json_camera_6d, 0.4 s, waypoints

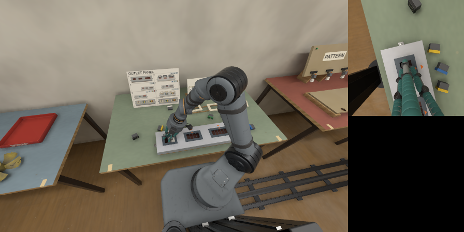R -43 143 760, -33 63 70, -61 -71 35, 26. Base. Camera 761, 0 -63 -78
{"arm": {"position": [-0.043, 0.143, 0.760], "rotation": [-0.720, 0.306, -0.623, -0.608, -0.711, 0.353], "gripper": 0.026}, "base": [0.000, 0.000, 0.000]}

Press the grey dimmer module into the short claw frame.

{"arm": {"position": [-0.041, 0.134, 0.752], "rotation": [-0.727, 0.297, -0.620, -0.601, -0.711, 0.365], "gripper": 0.026}, "base": [0.000, 0.000, 0.000]}
